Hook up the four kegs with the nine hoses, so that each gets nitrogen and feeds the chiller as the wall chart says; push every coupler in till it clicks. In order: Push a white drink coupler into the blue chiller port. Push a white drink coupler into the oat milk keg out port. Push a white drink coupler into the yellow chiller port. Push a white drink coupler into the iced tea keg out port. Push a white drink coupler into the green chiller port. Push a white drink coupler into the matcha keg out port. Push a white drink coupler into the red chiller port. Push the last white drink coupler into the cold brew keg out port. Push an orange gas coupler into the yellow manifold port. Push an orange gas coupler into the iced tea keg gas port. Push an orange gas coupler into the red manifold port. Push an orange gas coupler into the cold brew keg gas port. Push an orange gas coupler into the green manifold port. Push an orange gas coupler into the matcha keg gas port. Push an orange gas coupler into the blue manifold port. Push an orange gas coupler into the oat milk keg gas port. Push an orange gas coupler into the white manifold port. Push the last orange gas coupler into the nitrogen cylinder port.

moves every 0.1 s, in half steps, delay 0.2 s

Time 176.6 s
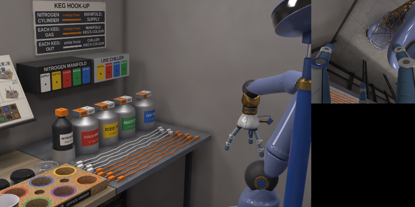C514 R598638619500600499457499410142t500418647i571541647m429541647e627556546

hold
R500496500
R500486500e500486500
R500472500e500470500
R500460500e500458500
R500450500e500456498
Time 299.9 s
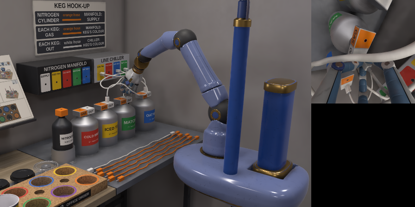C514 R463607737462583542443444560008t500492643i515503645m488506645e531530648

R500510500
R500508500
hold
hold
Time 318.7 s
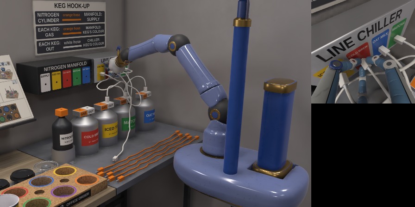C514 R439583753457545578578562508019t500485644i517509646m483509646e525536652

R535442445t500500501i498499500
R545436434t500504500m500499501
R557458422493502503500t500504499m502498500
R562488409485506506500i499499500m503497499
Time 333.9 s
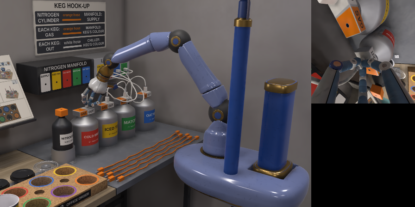C514 R424610679455586525501528404006t500485645i504502642m487507645e524531638

R498512502498500498500t498524485
Rt498524485i493495495
Rt498524485
Rt498519490i495496497m521485485
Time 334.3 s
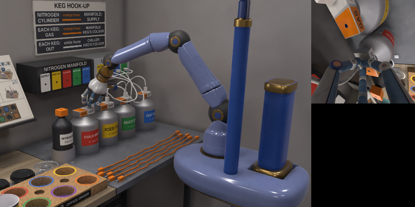C514 R424611679456586524501528404006t500485645i504502642m487507645e524531638

R498506502t499507497i498499499m507493496
R498502502t500499500i501500500m499500500
R498500502t500499500i501501500m499500500
Rt500498500i502501500m499500500
R502492498t500498500i503501500m498500500e502496490
R509480493t500496500i504502501m497501500
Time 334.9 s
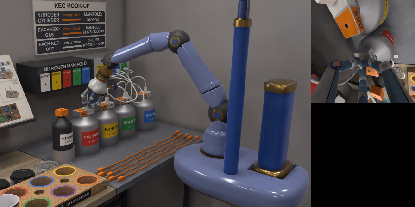C514 R424611679456587524501527404010t500483646i505502642m485508646e524531638

R518462489i503502500m497501499
R526446488t500500499i500501500m500500499
R529424486t500501500i505504502m500500501
R529404482i507505503m500500501
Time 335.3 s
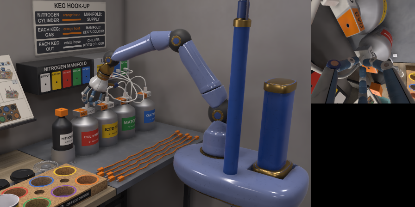C514 R426605678456587524501527404017t500480646i508504642m483509645e528527635

R532394475492506501500t500500501i508505504m500501501
R538396464482512501500t500499501i506503503m500501501
R550422443469522503500i504502502
R559454425461528502500
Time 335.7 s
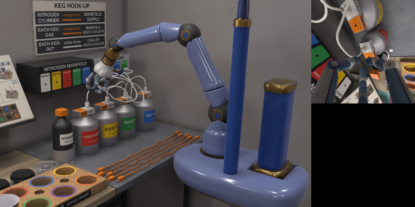C514 R432589674456587523499526403020t500481646i514508645m483509646e535523632

R560480417456530499500
R556492420454530497500
R548500429453530490500
R545504434454528486500
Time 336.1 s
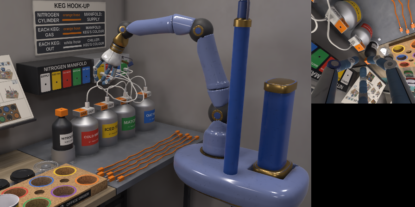C514 R445577658457590507478497402024t500480647i517510646m483510647e549517625

R539512437454528482500
R536524441454530482500
R527542446454532482500
R520558453456532485500
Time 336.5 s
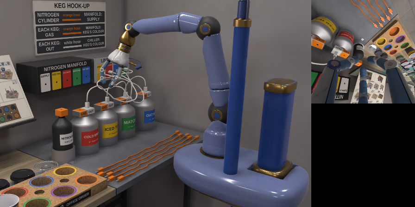C514 R454579643465592486457471415024t500480647i517510647m483510647e552516624

R508574463458534487500
R501584470460536487500
R498592475461538490500
R496594477461538490500
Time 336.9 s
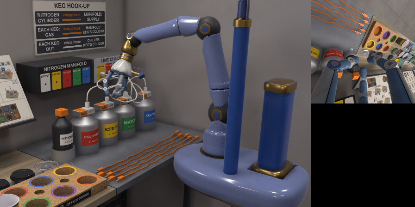C514 R457589634468589469437455436024t500480647i517510647m483510647e551516625

R496596477461538488500
R496600477460536485500
R496602477460534481500
R493606479459530479500
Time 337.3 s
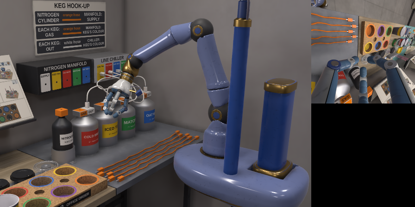C514 R456611628464580452419448474024t500480647i517510647m483510647e542520632

R489614482461526477500
R486620488465522478500e415572563
R482622497478514486500e420580558
R481618505e433580552
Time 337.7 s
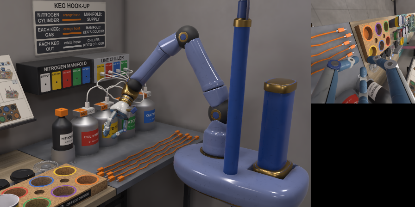C514 R454634623465570438409459506024t500480647i517510647m483510647e526532645

R484590510500502500500e455564537
R490558509e472542522
R495526503
hold
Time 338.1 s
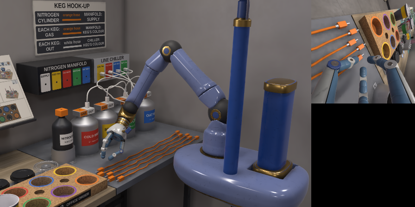C514 R451654624465567435408464512024t500480647i517510647m483510647e516544652

hold
hold
R493504491502508500500
R487508480504516499500
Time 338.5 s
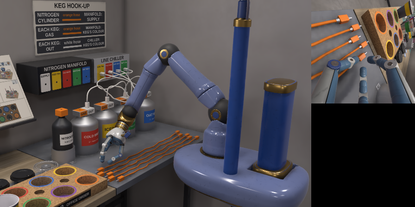C514 R451657624465568435408463512024t500480647i517510647m483510647e515546653

R486512473505514497500
R486516475502510498500
R490520484
R495520493
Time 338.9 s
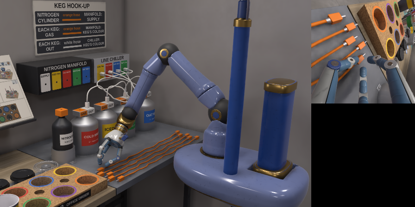C514 R447660620460570440409464519024t500480647i517510647m483510647e514546652

R498516498
R500512500
R500508500
R500506500
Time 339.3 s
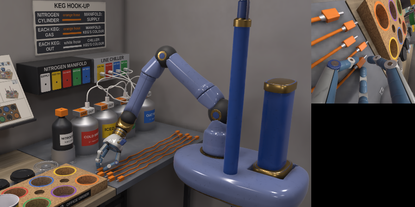C514 R447663619460570441409464520024t500480647i517510647m483510647e512548653

hold
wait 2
Rt500504500i496498500m504497500
Rt500504499i494497498m506496498
Rt500509496i487493493m513492493
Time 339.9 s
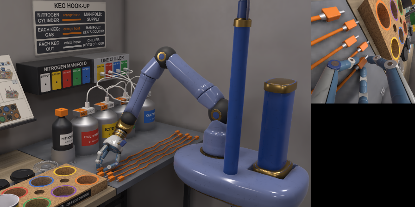C514 R447664619460570441409464520023t500481646i517510647m483510647e512549653

Rt500514493i482490489m519489488
Rt500508497i492495496m510493495
Rt500506498i499499501m507493496
R500496500t500507497i499498500m510491494
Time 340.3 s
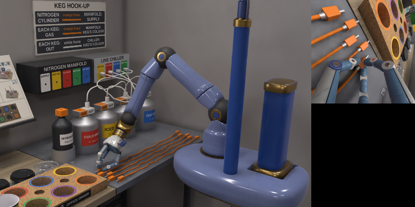C514 R447664619459570441409464520009t500485645i507504642m488509645e512550653

R500488500t500509495i497497498m512489492
R500476500i496497497
R502466500m511489492
R502462500i496498498
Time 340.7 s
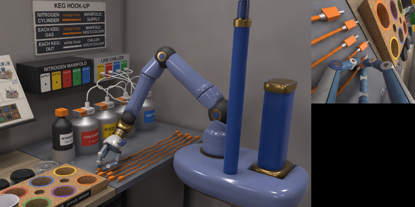C514 R447663619459570441409464520009t500485645i507504642m488509646e513548652

R500462500
R498466500
R500472498m511488492
R500482500
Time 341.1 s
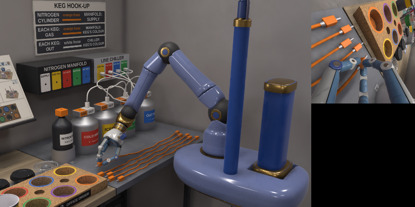C514 R447655619459570441409464520009t500485645i506503642m487509646e516542649

R500490500
Rt500510495i498499499m510487492
hold
hold
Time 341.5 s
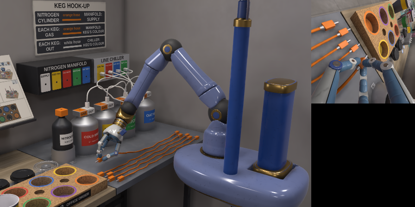C514 R447652619459570441409464520009t500485645i506503642m487508646e517541648

R502472502
R503442505502504498500
R507412505505514493500
R507396507506524487500t500511495i497499499m511486491
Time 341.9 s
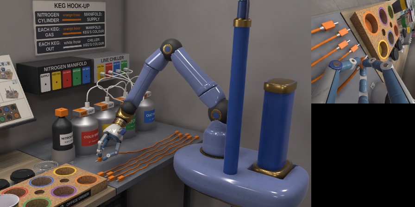C514 R447648619459570441409464521009t500485645i506503642m487508646e520537646

R505388507506530479500t499513493i495498497m513484489
R503390507503534472500t499514492i493497496m515483488
R501394504501536470500t499516492i493496496m516483487
R503398505501536470500
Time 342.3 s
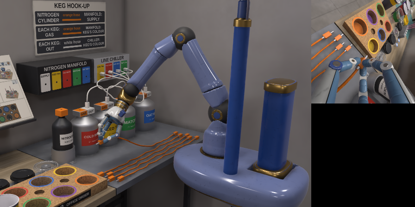C514 R448627621457576452411473536009t500485645i506503642m487507646e534523632

R503402507501538470500t499516492i494497497
R501408506501538470500
R499410508502540474500
R496414513506542479500
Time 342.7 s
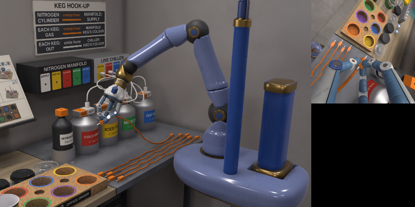C514 R449606622463585463420491559008t500485645i505503641m487507646e543518623

R486420524508544485500t499516491i496497497m516482486
R474432534511544492500
R462452545514544500500
R455472549515544507500t499516491i497498498
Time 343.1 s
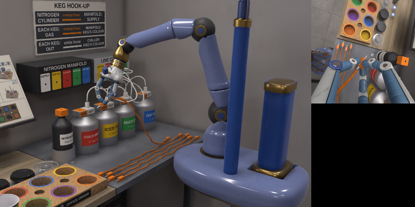C514 R447589627465591477441497581008t500485645i505503641m487507646e546517620

R453486553516542513500
R451494555517542517500
R451498555517540521500
R451498555518538525500
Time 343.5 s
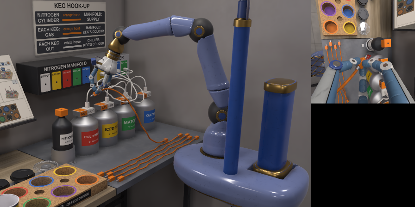C514 R439583636458591496465488593008t500485645i505503641m487507646e544518620

R450500557518536529500t499516491i498498499m517481486
R451500555517534531500
R449500554517530535500
R445502554516526537500
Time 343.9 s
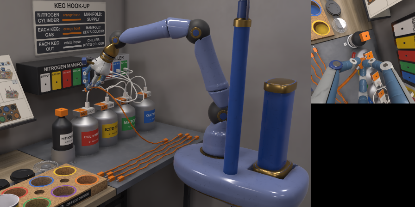C514 R427582650444580523499472596008t500485645i505503641m487507646e539519617

R434504556515522535500t499516491i499499500m516481486
R421506560512516528500
R412510565507510517500
R412512567t499516491
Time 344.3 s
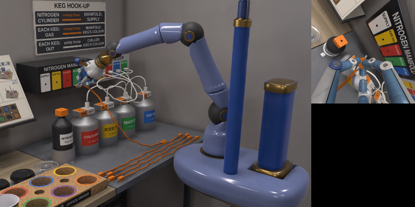C514 R414581662433562541523465591008t500485645i505503642m487507646e529524614

R432514554t499516491
R456512533t499516491
R481506515t499516491i500499500
Rt499513493i502500501m514484489
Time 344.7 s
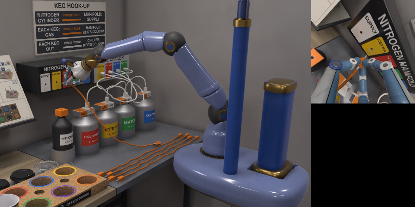C514 R398583674432558545528464589008t500485645i505503642m487507646e515533620

Rt499511494i505502502m511487491
Rt499511494m512486490
Rt499512493i502501501
Rt499509496i495498498m510490494
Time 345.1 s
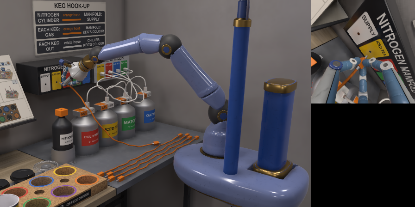C514 R397584675431558544528464589010t500485645i508504643m487507646e515534620

Rt500507497i497499498m507492495
R500500500t499506497i500501500
Rt499508496i500500499m508489494
Rt499510495i498499499m510488492
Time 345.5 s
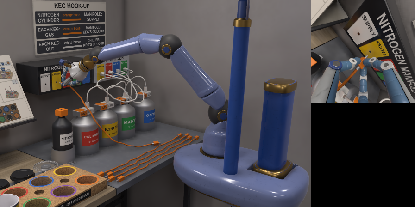C514 R397584675431557544527464589010t500484645i507504642m487508646e515534620

Rt499511495i496497498m511487492
Rt499511495
R498498502
R491498507497500495500t499511495i498498499
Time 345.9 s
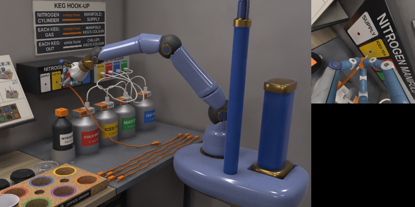C514 R396584675431557544527464589009t500485645i507504642m487508645e515534620

R486496512493498493500
R486496514493498491500
R488494512495498493500
R491498507
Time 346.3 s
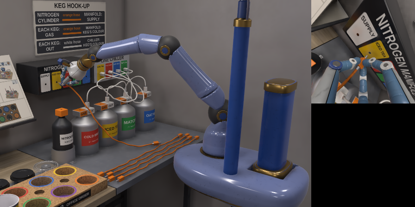C514 R395584676433560543526465590009t500485645i506503642m487508646e513536623

R495498505498498500500
Rt499512494i499499499m511487492
hold
hold
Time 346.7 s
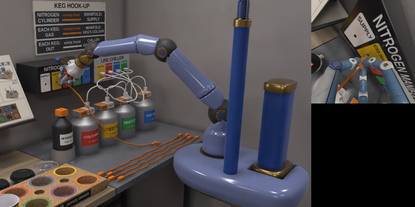C514 R393583678434564541524467591009t500485645i506503642m487508646e511538627

hold
hold
Rt499512494i500499500m511486491
hold
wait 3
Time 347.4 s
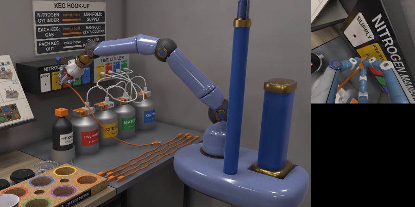C514 R393583678434564540524467591009t500485645i507503642m487508646e511538627

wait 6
R498500500
R498500498502500502500
R498500500
R498498502
R493500507
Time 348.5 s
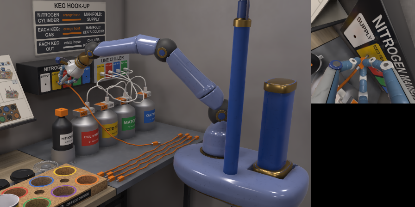C514 R392583678433563541524466591009t500485645i507503642m487508646e511538627

R491500507
R495500505
Rt499514493i497499499m513485490
Rt499515492i495498498m515484489
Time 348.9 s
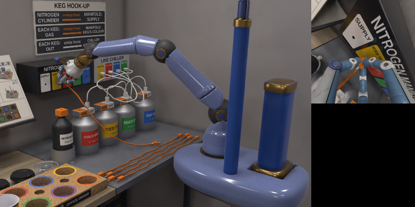C514 R391583679434563541524466591009t500485645i507503642m486507646e510540628

R498500502t499517491i493497496m517483487
Rt499517491
Rt499517490i493496496m518482486
R495502503t499523486i486492490m525479479
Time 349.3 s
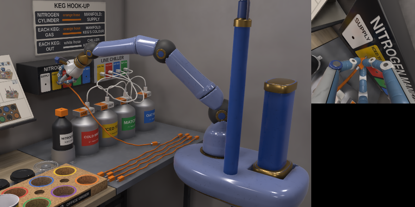C514 R391583679434563541524466591009t500485645i507503642m486507646e510540628

R493502505502500502500t499524485i485492489m526478478
R491504507503500505500t499523485m526478477
R489506508503500505500t499523485
R488506510503500505500t499523485i487493491
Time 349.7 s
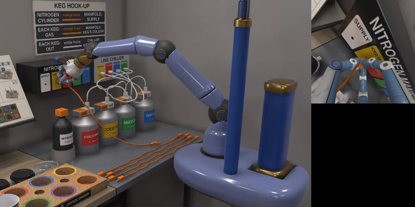C514 R390583679432561541525466591008t500486645i506502641m487507645e509540627

R486506510t499523485
R484506512502500502500t499523486
R484506514t499523486m525479479
Rt498523486i488494492
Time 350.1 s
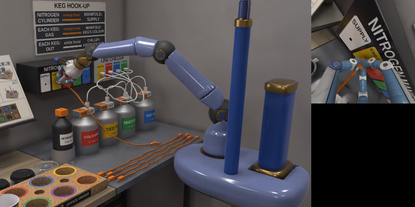C514 R389583680431559542525465590007t500486644i505502640m486507645e509541627

R490506509t500521488i482491487m528485479
hold
hold
hold
